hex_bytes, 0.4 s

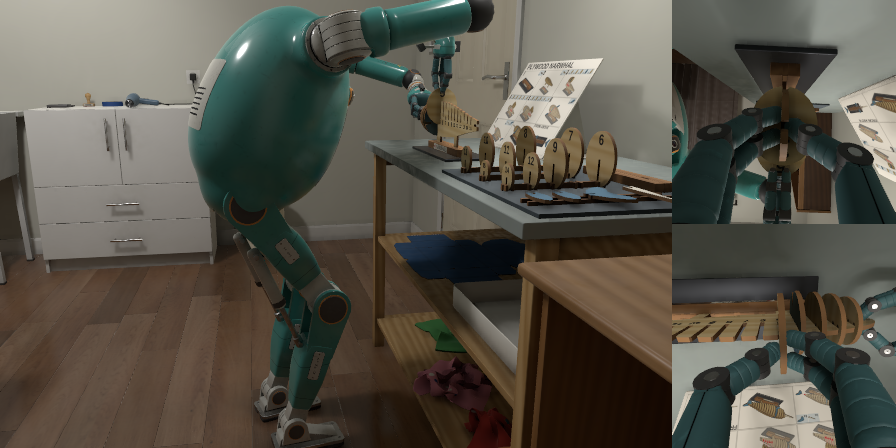R 315 26 1767, -2 100 8, -17 -9 98, 0, tips 0 -10 145, 12 8 146, -12 7 146. L 298 113 1896, 13 47 -88, 99 -1 14, 0, tips 0 9 145, 12 -8 146, -12 -8 146. Base. Camera 1017, 0 24 97, 100 1 0

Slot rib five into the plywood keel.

800800800800800800F508006EE8838008E985B8008F7868800800800800800800FFF800800800800800800800800800800800800
